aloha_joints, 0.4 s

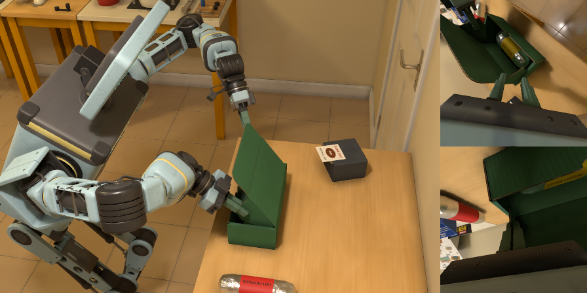R joints 149 27 -120 125 -135 75 116, 560 -112 130, 80 -3 -60, 7 100 5, 2. L joints 144 59 -102 118 -78 50 81, 524 163 188, 36 -55 -76, -25 72 -64, 32. Torso joints 333. Base. Camera 754 -1032 1132, -20 75 -63, 97 22 -5
[2.509, 1.029, -1.773, 2.055, -1.355, 0.877, 1.406, 0.29, 2.597, 0.476, -2.103, 2.181, -2.358, 1.303, 2.028, 0.02, 0.333, 0.000, 0.000, 0.000]

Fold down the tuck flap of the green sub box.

[2.295, 1.077, -1.610, 1.830, -0.766, 0.905, 1.118, 0.29, 2.596, 0.466, -2.105, 2.170, -2.343, 1.304, 2.017, 0.00, 0.333, 0.000, 0.000, 0.000]
